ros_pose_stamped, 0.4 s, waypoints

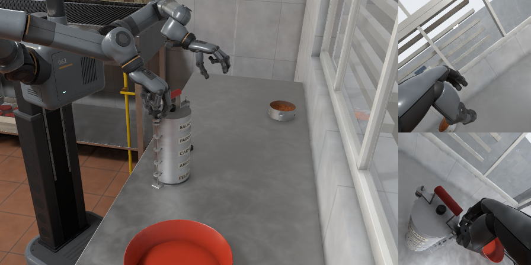R 571 -110 269, 0 0 -100, 98 20 0, 19, tips 17 28 123, 25 63 125, 6 64 124, -14 43 56. L 550 269 278, 43 5 -90, -87 -23 -43, 59, tips 17 -11 124, 27 -87 125, 6 -87 125, -13 -40 67. Base. Camera 1217 -935 764, -45 75 -47, 85 53 3
right_pose: {position: {x: 0.5712, y: -0.1099, z: 0.2689}, orientation: {x: -0.632, y: -0.775, z: 0.001, w: 0.002}}
right_gripper: {position: 0.0185}
right_thumb: {thumb_x: 0.0166, thumb_y: 0.0285, thumb_z: 0.1230}
right_index: {index_x: 0.0250, index_y: 0.0630, index_z: 0.1248}
right_middle: {middle_x: 0.0056, middle_y: 0.0639, middle_z: 0.1243}
right_ring: {ring_x: -0.0136, ring_y: 0.0428, ring_z: 0.0561}
left_pose: {position: {x: 0.5502, y: 0.2691, z: 0.2776}, orientation: {x: -0.770, y: 0.599, z: -0.156, w: 0.157}}
left_gripper: {position: 0.0591}
left_thumb: {thumb_x: 0.0167, thumb_y: -0.0114, thumb_z: 0.1236}
left_index: {index_x: 0.0272, index_y: -0.0867, index_z: 0.1248}
left_middle: {middle_x: 0.0056, middle_y: -0.0872, middle_z: 0.1247}
left_ring: {ring_x: -0.0131, ring_y: -0.0397, ring_z: 0.0669}
base: {forward: 0.0000, left: 0.0000, turn_left: 0.000}

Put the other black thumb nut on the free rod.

right_pose: {position: {x: 0.5707, y: -0.1093, z: 0.2681}, orientation: {x: -0.632, y: -0.775, z: 0.002, w: 0.003}}
right_gripper: {position: 0.0033}
right_thumb: {thumb_x: 0.0204, thumb_y: 0.0541, thumb_z: 0.1140}
right_index: {index_x: 0.0240, index_y: 0.0486, index_z: 0.1195}
right_middle: {middle_x: 0.0056, middle_y: 0.0519, middle_z: 0.1193}
right_ring: {ring_x: -0.0134, ring_y: 0.0422, ring_z: 0.0566}
left_pose: {position: {x: 0.5415, y: 0.2053, z: 0.1892}, orientation: {x: -0.738, y: 0.662, z: -0.098, w: 0.086}}
left_gripper: {position: 0.0483}
left_thumb: {thumb_x: 0.0169, thumb_y: -0.0174, thumb_z: 0.1235}
left_index: {index_x: 0.0270, index_y: -0.0804, index_z: 0.1248}
left_middle: {middle_x: 0.0056, middle_y: -0.0800, middle_z: 0.1247}
left_ring: {ring_x: -0.0131, ring_y: -0.0407, ring_z: 0.0669}
